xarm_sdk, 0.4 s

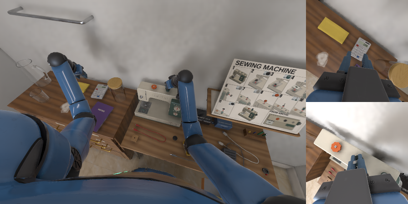R 660 28 308, 46 34 -82, 58 -82 -2, 9. L 588 598 358, 46 19 -87, 37 -93 0, 36. Base. Camera 101 15 886, 57 12 -81, 20 -98 0
right.set_servo_cartesian([660.1, 27.5, 307.6, -178.7, -34.7, 34.6])
right.set_gripper_position(82)
left.set_servo_cartesian([587.6, 597.9, 357.8, -179.9, -30.1, 21.9])
left.set_gripper_position(328)
base.move(0.0, 0.0, 0.0)

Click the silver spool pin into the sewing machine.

right.set_servo_cartesian([660.4, 27.6, 297.6, -178.6, -34.6, 34.6])
right.set_gripper_position(0)
left.set_servo_cartesian([587.8, 598.0, 357.4, -179.9, -30.1, 21.9])
base.move(-0.1, 0.0, 0.0)
